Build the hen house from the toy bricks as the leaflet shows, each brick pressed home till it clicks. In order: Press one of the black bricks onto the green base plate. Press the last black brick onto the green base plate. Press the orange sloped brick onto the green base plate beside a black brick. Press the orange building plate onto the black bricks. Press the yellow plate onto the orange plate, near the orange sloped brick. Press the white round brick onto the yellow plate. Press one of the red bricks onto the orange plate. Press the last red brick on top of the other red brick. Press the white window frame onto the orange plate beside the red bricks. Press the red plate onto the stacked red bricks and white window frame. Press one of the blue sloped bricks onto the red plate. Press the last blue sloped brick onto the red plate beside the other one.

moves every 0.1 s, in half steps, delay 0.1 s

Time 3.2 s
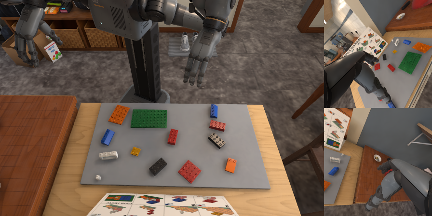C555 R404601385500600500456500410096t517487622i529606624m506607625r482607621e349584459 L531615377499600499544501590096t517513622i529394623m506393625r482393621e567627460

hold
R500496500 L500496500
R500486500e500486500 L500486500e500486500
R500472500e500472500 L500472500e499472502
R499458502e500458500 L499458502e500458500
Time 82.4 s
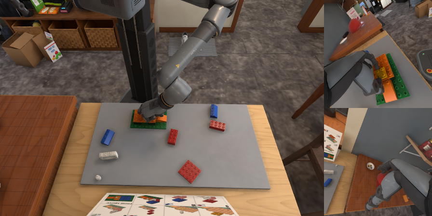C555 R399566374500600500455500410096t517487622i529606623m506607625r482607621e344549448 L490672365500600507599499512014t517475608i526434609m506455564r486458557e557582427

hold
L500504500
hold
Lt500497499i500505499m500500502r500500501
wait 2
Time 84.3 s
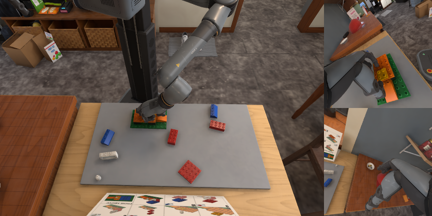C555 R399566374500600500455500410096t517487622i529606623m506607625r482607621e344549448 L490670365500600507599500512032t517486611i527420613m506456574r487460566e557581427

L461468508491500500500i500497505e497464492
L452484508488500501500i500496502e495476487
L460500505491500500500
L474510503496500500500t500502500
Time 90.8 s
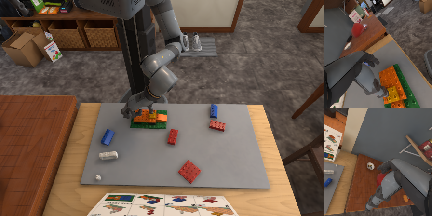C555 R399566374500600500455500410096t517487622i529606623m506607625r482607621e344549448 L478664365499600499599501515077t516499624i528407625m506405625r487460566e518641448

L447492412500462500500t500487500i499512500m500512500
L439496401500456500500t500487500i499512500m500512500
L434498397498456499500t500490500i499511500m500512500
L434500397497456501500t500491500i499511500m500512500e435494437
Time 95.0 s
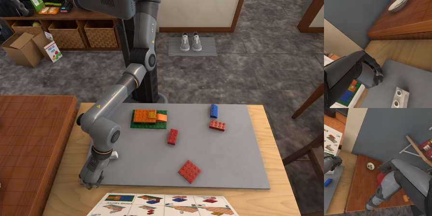C555 R399566374500600500455500410096t517487622i529606623m506607625r482607621e344549448 L442677303499600499553501585005t517463622i525441624m506442623r487460564e483630408

L500484500r500500497
L500478500t504471486r500500497
L500474500t504473488i499516494m500514493r500500497
L500482500t503475489i499515494m500513493
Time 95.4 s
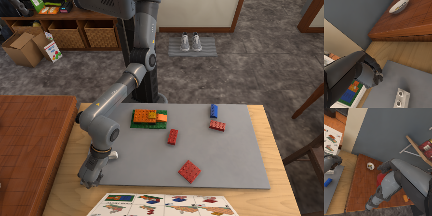C555 R399566374500600500455500410096t517487622i529606623m506607625r482607621e344549448 L442673303499600499553501585005t517463622i525441624m506442624r487460560e483630408

Lt503477490i499514495m500513494r500499497
L500498500t503478491m500512495
Lt503479491i499513495
L503498504t502480492i499512495m500511495r500499499
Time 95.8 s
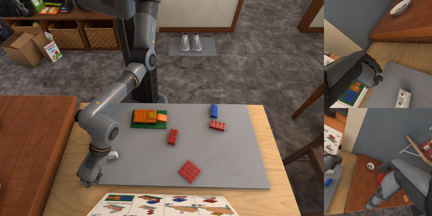C555 R399566374500600500455500410096t517487622i529606623m506607625r482607621e344549448 L442672303499600499553501585005t517464622i525441624m506442624r487459557e483630408

L510494512500502500500t502481493m500510495r500498499
L521486526502506501500t502482493i499511496m500509495
L540474546501512503500
L556464567500516504500
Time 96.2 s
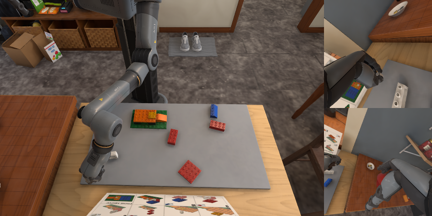C555 R398566374500600500455500410096t517487622i529606623m506607625r482607621e344549448 L445670307499600499556501583006t517464623i525441624m506443624r486457556e485631410

L570460581500520504500
L575462588503522504500t502480492i499512495m500510495
L578472591503524504500
L577484593502524505500e555522569
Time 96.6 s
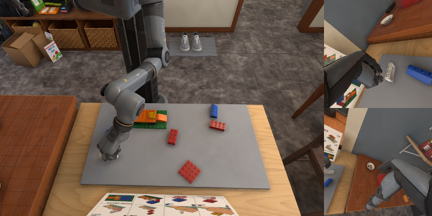C555 R399566374500600500456500410096t517487622i529606623m506607625r482607621e344549448 L459662324496600499567503574006t517464623i525441624m506443624r486457556e497639422

L579490594502524505500e551518574
L579494594502524505500t502479491i499512495e551510574
L581496595503524504500e551504574
L581498595503524504500
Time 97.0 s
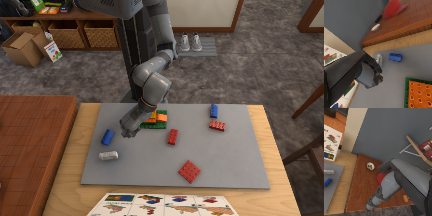C555 R399566374500600500456500410096t517487622i529606623m506607625r482607621e344549448 L476660345493600499579506561005t517464623i525441624m506443624r486457556e509642438

L576500590502522505500t502478491i499513495m500511495
L571506583500522504500t502477491
L551516560501516503500m500511494
L530522535501508503500
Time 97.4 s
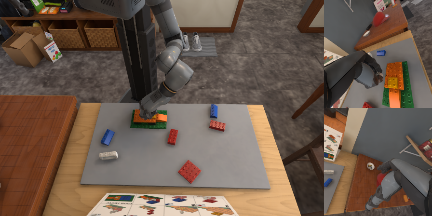C555 R399566374500600500456500410096t517487622i529606623m506607625r482607621e344549448 L491660363490600500587508548005t517464623i525441624m506443624r486457556e518642454

L514520513502504501500
L505514504
L500508500t502479491m500511495
hold
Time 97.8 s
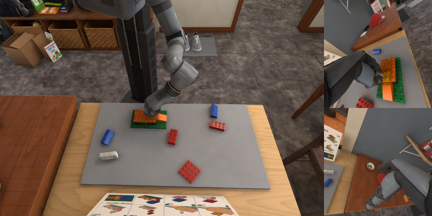C555 R399566374500600500455500410096t517487622i529606623m506607625r482607621e344549448 L493664366490599501589509546005t517464623i525441624m506443624r486457556e519641459

hold
hold
hold
L500502500496500498500
L499504502491500496500
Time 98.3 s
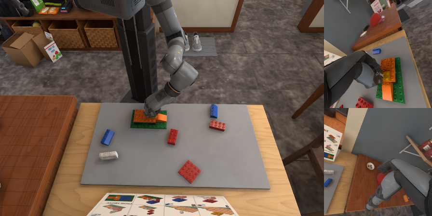C555 R399566374500600500455500410096t517487622i529606623m506607625r482607621e344549448 L493664366490599501589509546005t517464623i525441624m506443624r486457556e519641459

L500504504491500496500
L501506503493500497500e489504513
L499510502
L500514500
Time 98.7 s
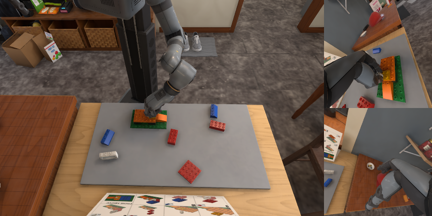C555 R399566374500600500455500410096t517487622i529606623m506607625r482607621e344549448 L493665366493600496589509545005t517464623i525441624m506443624r486457556e518641462

L500512500
L500508500
hold
L500506500
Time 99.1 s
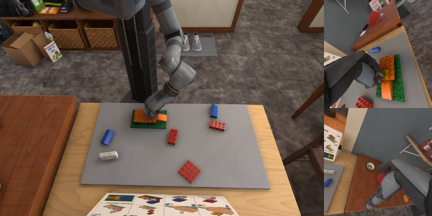C555 R399566374500600500455500410096t517487622i529606623m506607625r482607621e344549448 L493667366493600495589509545005t517464623i525441624m506443624r486457556e518642463

hold
hold
hold
L500500500t501489497i499507498m500505498
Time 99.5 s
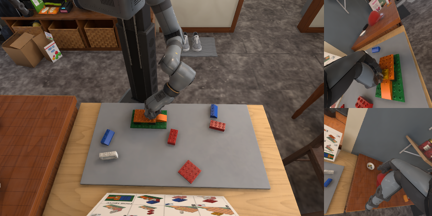C555 R399566374500600500455500410096t517487622i529606623m506607625r482607621e344549448 L493668366493600495589509545005t517464622i525441624m506443624r486457556e517642463

Lt500501500i500501500m500501500
Li500499500m500499500
Lt500501500i500498500m500498500
Lt500501500i500498500m500498500
Lt500502500i500497500m500497500
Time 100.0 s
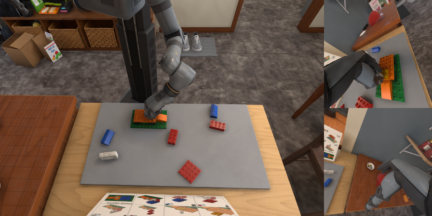C555 R399566374500600500455500410096t517487622i529606623m506607625r482607621e344549448 L493668366493600495589509545010t517466623i525439624m506441624r486457556e517642463

Lt500503500i500497500m500496500
hold
L500498500t500503500m500497500r500501503
L500486500t500508500i501493500m500492500r500501505
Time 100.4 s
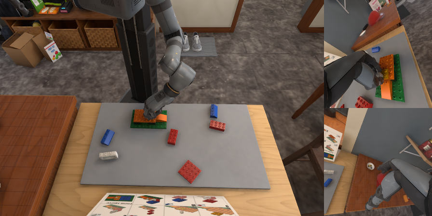C555 R399566374500600500455500410096t517487622i529606623m506607625r482607621e344549448 L494668366493600495589509545016t517469623i525436625m506437624r486457556e517642463

L498472499t500513500i501488500m500487500r500501505
L489460495501500498500t500517500i502483500m500483500r500501505
L478456490503500495500t500518500i502482500m500482500r500501505
L461470479503500493500t500518500i502483500m500483500r500501504
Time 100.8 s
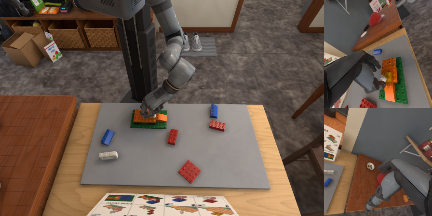C555 R399566374500600500455500410096t517487622i529606623m506607625r482607621e344549448 L492661366494600496589508545046t517484623i526421625m506421624r487459563e518642461

L449490473504500491500r500501503
L458506477504500491500t500507500m500494500
L473514487
L487512496501500498500
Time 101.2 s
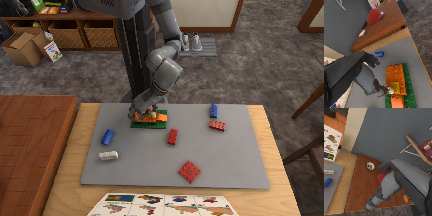C555 R398566374500600500455500410096t517487622i529606623m506607625r482607621e344549448 L483660361500600499589501545075t517499623i528408625m506407624r487460566e518642452

L496508500
hold
L500502500
hold
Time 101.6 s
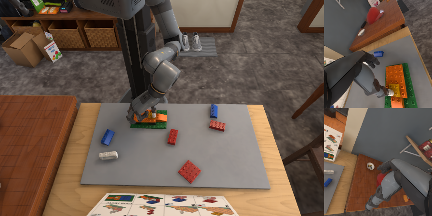C555 R399566374500600500455500410096t517487622i529606623m506607625r482607621e344549448 L483661361500600499589500545076t517500623i528407625m506407624r487460566e517642452

hold
hold
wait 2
L501506503
L501514503499500502500
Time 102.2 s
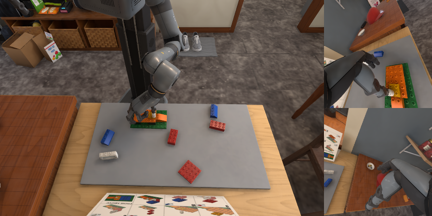C555 R399566374500600500455500410096t517487622i529606623m506607625r482607621e344549448 L482662360500600499589500545076t517500623i528407625m506407624r487460566e517642452

L501520503
L500520500
L500520500
L502524501
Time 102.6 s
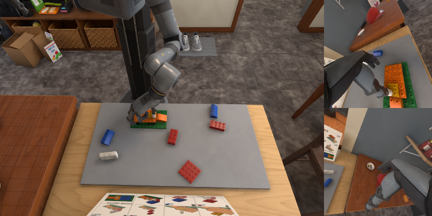C555 R399566374500600500455500410096t517487622i529606623m506607625r482607621e344549448 L482664361500600498589501545076t516500623i528407625m506407624r487460566e517642453

L502524501t501499501
L503524499
L503518499
L504512500
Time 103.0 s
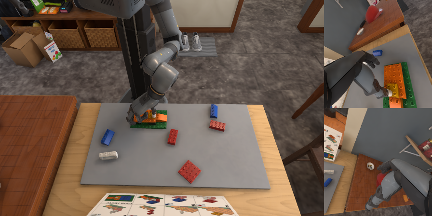C555 R398566375500600500455500410096t517487622i529606623m506607625r482607621e344549448 L482664361502600498589499545077t515501623i528407625m506407624r487460566e517642453

L504508500t502497501
L504502500
L504494502t502498501
L500488500e493502501
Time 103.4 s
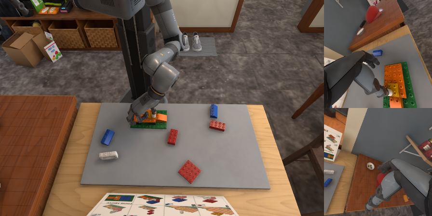C555 R399566374500600500455500410096t517487622i529606623m506607625r482607621e344549448 L483664361501600499589500545076t517499624i528407625m506407624r487460566e517642453

L500486500
L500488500t500501499
L499492502t499501499
hold
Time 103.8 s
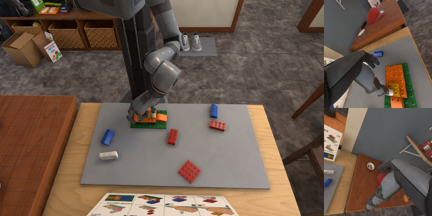C555 R399566374500600500456500410096t517487622i529606623m506607625r482607621e344549448 L483661361500600499589501545075t518498624i528407625m506407624r487460566e517642452

hold
hold
L514500498500496500500t500494500i499506500m500506500
L532498498500490500500t500488500i499511500m500511500
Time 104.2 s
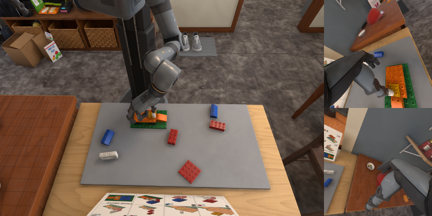C555 R399566374500600500456500410096t517487622i529606623m506607625r482607621e344549448 L483661361499600499589501545075t517499624i528408625m506407624r487460566e517642452

L562498497500482500500t500488500i499512500m500512500
L587498495500474500500t500489500i499511500m500511500
L607500494500468500500t500493500i500504500m500504500r500500499
L616502494502466501500t500501500r500500501e512496517
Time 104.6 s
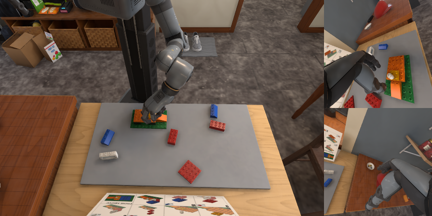C555 R399566374500600500455500410096t517487622i529606623m506607625r482607621e344549448 L497660360499600499581501559047t517485624i526422625m506421625r487460566e519641455

L619502493500466500500t500498500i500502500m500502500e512496512
L619506493501466498500t500489499i499507499m500507499r500500499e514494509
L621508494501464498500t500499500i500502500m500502500r500500499
L619512493500464500500t500495500i500503500m500503500
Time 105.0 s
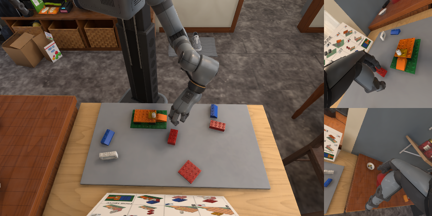C555 R399566374500600500455500410096t517487622i529606623m506607625r482607621e344549448 L523661359499600499564501577037t517479623i526426624m506425624r487460566e522640458

L619512493500466500500t500504500i500498500m500498500r500500501
L617514492501466498500m500499500
L610516493501468498500i500498500
L598520494499472497500
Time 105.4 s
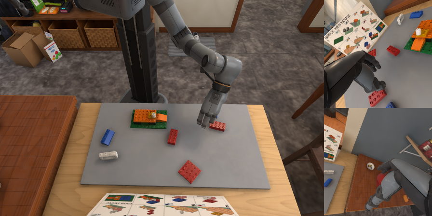C555 R399566374500600500455500410096t517487622i529606623m506607625r482607621e344549448 L549664358499600499542501591041t517482623i526425624m506424624r487460567e526638458

L568524497499480497500
L537526498499488497500
L514520498
L502512501
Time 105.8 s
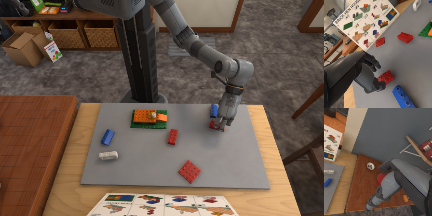C555 R399566374500600500455500410096t517487622i529606623m506607625r482607621e344549448 L562669357499600499529501596042t517483623i526424624m506424624r487460567e528637456

L499506502500500500500
hold
L500500500
hold
hold
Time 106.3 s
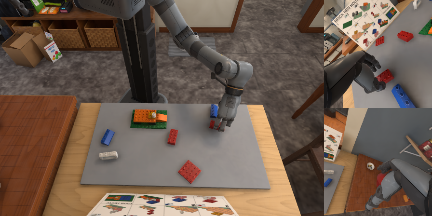C555 R399566374500600500455500410096t517487622i529606623m506607625r482607621e344549448 L562670357499600499529501596042t517483623i526424624m506424624r487460567e528637456

L500510500
L502520501
L501526503
L500524500e488506497
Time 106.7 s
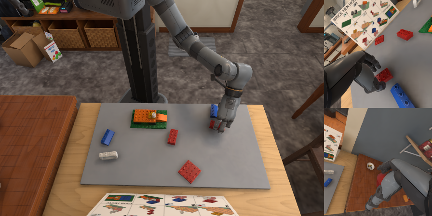C555 R399566374500600500455500410096t517487622i529606623m506607625r482607621e344549448 L562673358499600499529501596042t517483623i526424624m506424624r487460567e528637456

L500518500
L500508500
hold
hold
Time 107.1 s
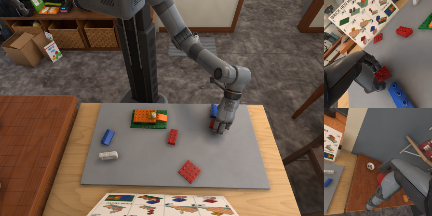C555 R399566374500600500455500410096t517487622i529606623m506607625r482607621e344549448 L562676358499600499529501596042t517483623i526424624m506424624r487460567e526638455

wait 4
Lt500494500i500505500m500505500
Lt500489500i499511500m500511500
Lt500488500i499512500m500511500
Lt500493499i500503499m500503499r500500499
L499500502t502481494i500507497m500506496r500500497
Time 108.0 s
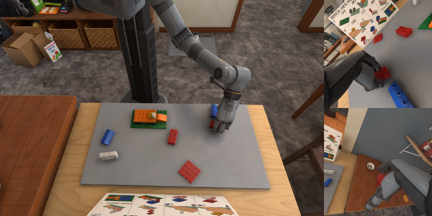C555 R399566374500600500455500410096t517487622i529606623m506607625r482607621e344549448 L562676357499600499529501596028t517476624i525432625m506432625r487460567e526638455

Lt503468488i499513495m500512494
L500496500t504468487i499516495m500515494r500500497
L500490500t504468488i499518495m500517494r500500497
L500482500r500500497
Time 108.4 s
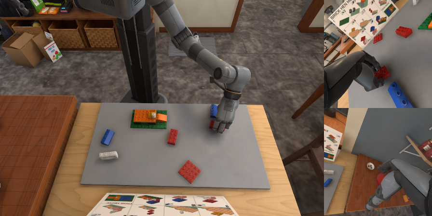C555 R399566374500600500455500410096t517487622i529606623m506607625r482607621e344549448 L562676358499600499529501596026t517473623i526431624m506431624r487460564e526638456

L500474500r500500497
L500476500t504468487r500500497
hold
Lr500499498
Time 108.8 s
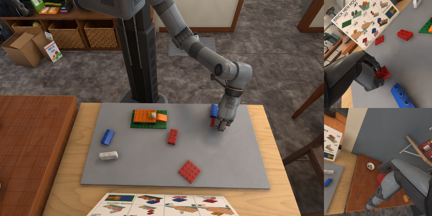C555 R399566374500600500455500410096t517487622i529606623m506607625r482607621e344549448 L562672358499600499529501596025t517473623i526431624m506431624r487460560e527637456

hold
hold
L488496503500504500500r500499498
L471490504500512500500
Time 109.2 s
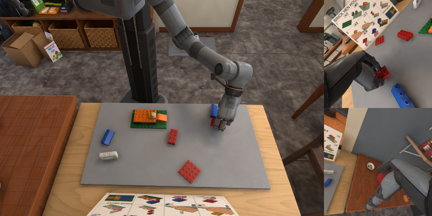C555 R399566374500600500455500410096t517487622i529606623m506607625r482607621e344549448 L562671358499600499530501596025t517473623i526431624m506431624r487459558e527637456

L445482509500524500500
L421474513500534500500
L400468514500544500500
L387464514502550501500
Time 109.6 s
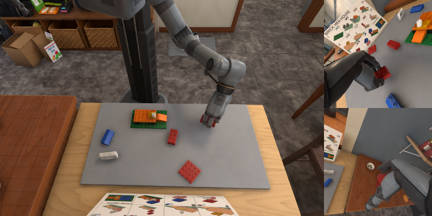C555 R399566374500600500455500410096t517487622i529606623m506607625r482607621e344549448 L548667359500600499548501588025t517473623i526431624m506431624r487458556e527638458

L383466517502552501500
L380470517502552501500e495504493
L380472517501552503500
L379474517501554503500
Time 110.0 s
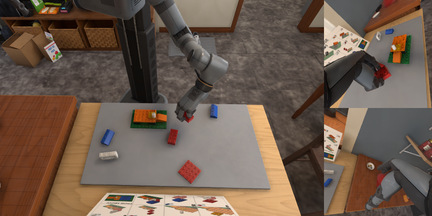C555 R399566374500600500455500410096t517487622i529606623m506607625r482607621e344549448 L523660362500600500577500564025t517473623i526431624m506431624r487458556e526638459

L377476516501554503500
L379478515502552501500
L383486517500552500500
L390498516499548502500e500496462
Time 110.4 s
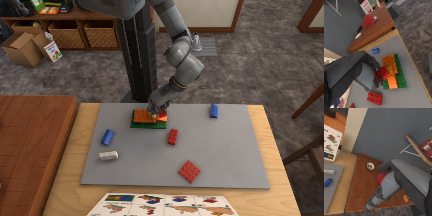C555 R399566374500600500455500410096t517487622i529606623m506607625r482607621e344549448 L497656366500600500596500530025t517473623i526431624m506431624r487458556e526638453

L400518514501544503500e508490466
L416534513501536503500e501494471
L445540509501524503500
L469536505499514502500
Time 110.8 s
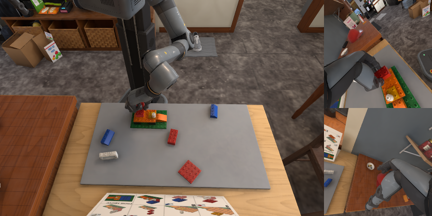C555 R399566374500600500455500410096t517487622i529606623m506607625r482607621e344549448 L477660368500600500600500500025t517473623i526431624m506431624r486458556e527637446

L488526503500506500500
L496514503
L500504500
L500502500
